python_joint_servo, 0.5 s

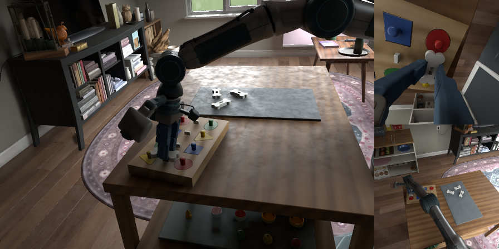R joints -19 66 45 4 58 26, 782 279 65, 16 12 -98, 13 98 14, 22. Torso joints 153. Base. Camera 483 920 529, 29 -83 -47, -96 -28 -8
arm.servo_j([-0.338, 1.151, 0.782, 0.066, 1.017, 0.447])
arm.gripper.move(0.022)
torso.move(0.153)
base.move(0.000, 0.000, 0.000)

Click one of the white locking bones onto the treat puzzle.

arm.servo_j([-0.339, 1.154, 0.793, 0.070, 1.006, 0.428])
arm.gripper.move(0.000)
